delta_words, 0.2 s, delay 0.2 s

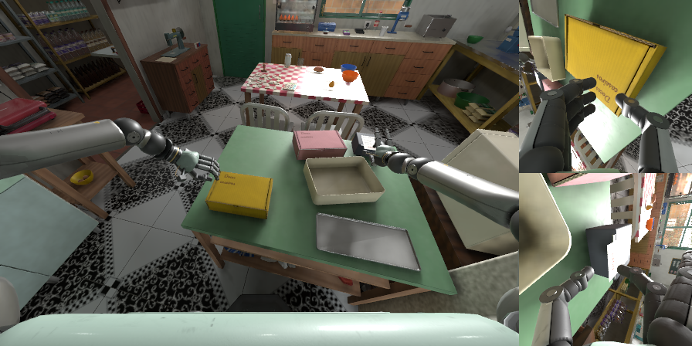R 561 573 638, 19 51 84, 10 -86 50, 34, tips 0 -27 145, 23 103 129, 0 25 146, -23 103 129. L -187 525 444, 66 75 5, -75 66 -4, 28, tips 0 24 145, 23 -22 147, 0 -22 146, -23 -22 146. Base. Head 0 49. Camera 660, 0 75 66, 100 0 0

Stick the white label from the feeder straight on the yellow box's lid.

R left 2 up 1 away 1 open 1t500500500i500500500m500500500r500500500 L right 0t500499500i500500500m500500500r500501500 B500500500 E500500
